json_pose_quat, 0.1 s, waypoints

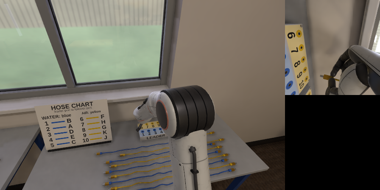R 707 -108 144, 20 -78 -60, 97 25 0, 0, tips 24 51 155, 26 78 158, 10 64 88, -15 62 79, -32 60 71. Base. Camera 28 141 775, 82 -15 -56, -18 -98 0
{"arm": {"position": [0.707, -0.108, 0.144], "rotation": [0.355, 0.549, 0.704, -0.276], "gripper": 0.000, "thumb": [0.024, 0.051, 0.155], "index": [0.026, 0.078, 0.158], "middle": [0.010, 0.064, 0.088], "ring": [-0.015, 0.062, 0.079], "little": [-0.032, 0.060, 0.071]}, "base": [0.000, 0.000, 0.000]}

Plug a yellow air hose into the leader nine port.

{"arm": {"position": [0.713, -0.108, 0.098], "rotation": [0.356, 0.549, 0.704, -0.276], "thumb": [0.026, 0.063, 0.149], "index": [0.028, 0.067, 0.151], "middle": [0.010, 0.065, 0.088], "ring": [-0.015, 0.062, 0.078], "little": [-0.031, 0.059, 0.072]}}
